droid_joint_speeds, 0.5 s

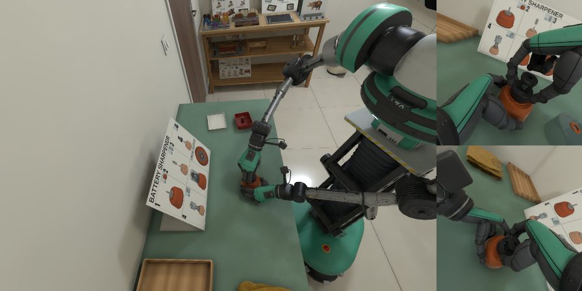R joints 13 50 -41 104 43 -43 5, 425 -183 79, 0 1 -100, 83 56 0, 37, tips 15 22 124, 23 74 125, 6 74 125, -10 42 56, -22 41 52. L joints 11 -3 -45 60 -1 -7 75, 428 -174 23, 8 -82 -57, -100 -10 1, 79, tips 15 2 124, 24 -91 126, 6 -93 125, -10 -43 56, -22 -41 51. Torso joints 398. Base. Camera 666 231 860, -17 -63 -76, -92 37 -10

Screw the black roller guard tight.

[-0.32, -0.96, 0.35, 0.04, -1.80, -1.20, 1.85, 0.77, 0.000, 0.000, 0.000, 0.000, 0.000, 0.000, 0.000, 0.000, 0.000, 0.000, 0.000, 0.000, -0.001, 0.002, -0.002, 0.00, 0.00, 0.00, 0.00, 0.00, 0.00, 0.00, 0.33, 0.000, 0.000, 0.000, 0.000, 0.000, 0.000, 0.000, 0.000, 0.000, 0.000, 0.000, 0.000, 0.000, 0.000, 0.000, -0.001, 0.000, 0.000, 0.000]
